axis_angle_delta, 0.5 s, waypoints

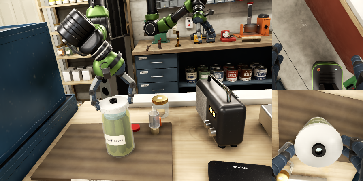R 502 -614 1089, 0 -1 -100, -69 -73 1, 81, tips 0 -48 144, 12 49 146, -12 50 146. L 460 182 1132, 39 -4 -92, -9 -100 0, 126, tips 0 75 145, 12 -74 147, -12 -74 147. Base. Camera 947 -1011 1367, -61 69 -39, 77 63 -10

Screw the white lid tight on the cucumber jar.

right position: 0.0 -0.1 -1.0; rotation: 0.01 -0.01 -1.00 72.2; gripper: 6.6; thumb: 0.0 3.6 -0.7; index: 0.0 -3.1 -0.4; middle: 0.0 -3.3 -0.4
left position: 0.1 -0.1 0.0; rotation: 0.81 0.59 -0.01 0.1
base: 0.0 0.0 0.0
